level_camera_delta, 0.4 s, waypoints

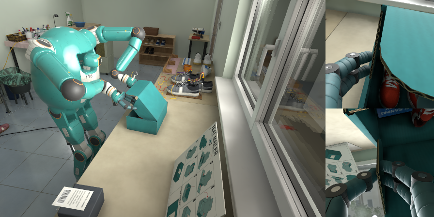R -122 563 984, 86 41 -30, 36 -9 93, 0, tips 0 -7 145, 12 6 146, -12 9 146. L -70 561 1210, 90 40 -17, -15 -9 -99, 18, tips 0 17 145, 12 -17 147, -12 -20 147. Base. Camera 1476, 3 49 87, 100 -6 0

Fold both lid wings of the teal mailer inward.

R501501500500500500501t500518489i500484493m500490496 L478495534500500500499t500502500i500500500m500502499 B500500500
